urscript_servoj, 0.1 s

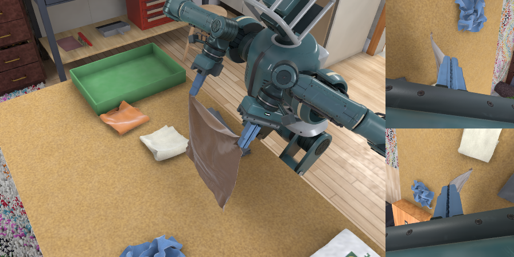R joints 123 11 -82 97 -83 99 149, 410 26 317, 46 -1 -89, -79 -47 -40, 2. L joints 142 66 -103 118 -77 93 122, 409 281 314, 47 0 -88, 83 -34 44, 2. Torso joints 279. Base. Camera 871 787 999, -37 -62 -69, -86 51 1
servoj([2.1525, 0.1854, -1.4305, 1.6958, -1.4518, 1.7273, 2.6087]) # right
rq_move(250) # right
servoj([2.4720, 1.1473, -1.7997, 2.0582, -1.3489, 1.6251, 2.1239]) # left
rq_move(251) # left
set_torso([0.279])
set_base([0.000, 0.000, 0.0000])

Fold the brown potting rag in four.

servoj([2.2088, 0.1948, -1.4443, 1.7569, -1.3906, 1.7044, 2.6616]) # right
rq_move(246) # right
servoj([2.5063, 1.1870, -1.7820, 2.1189, -1.3135, 1.6607, 2.1511]) # left
rq_move(248) # left
set_torso([0.278])
set_base([0.000, 0.000, 0.0003])
